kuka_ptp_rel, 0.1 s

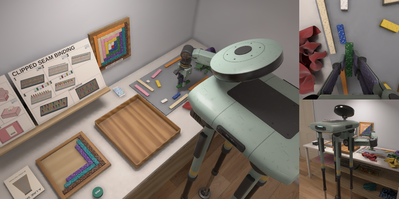R joints 91 97 -80 123 -79 94 -56, 573 -192 82, 0 0 -100, 100 -2 0, 21. Torso joints 604. Base. Camera -213 710 1203, 52 -42 -74, -61 -79 2

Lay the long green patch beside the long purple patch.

PTP_REL {A1 -1.78, A2 1.44, A3 1.27, A4 1.13, A5 2.13, A6 -0.05, A7 5.95}
GRIP(10.8)
